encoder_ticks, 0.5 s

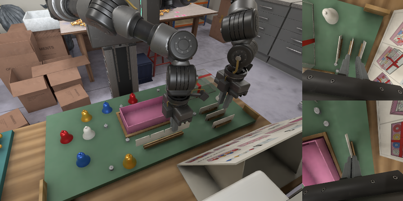R joints 99 -18 -133 44 -61 38 -114, 631 13 74, 0 0 -100, 100 3 0, 1. L joints 108 18 -127 77 -63 24 60, 619 231 103, 0 0 -100, 100 3 0, 17. Torso joints 688. Base. Camera 963 -211 540, -70 29 -66, 38 93 0
3179,1849,540,2545,1348,2481,752,1,3274,2253,601,2920,1332,2317,2733,17,688,0,0,2048

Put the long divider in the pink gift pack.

3251,1993,749,2969,1288,2269,965,0,3212,2181,613,2757,1309,2343,2663,17,688,0,0,2048
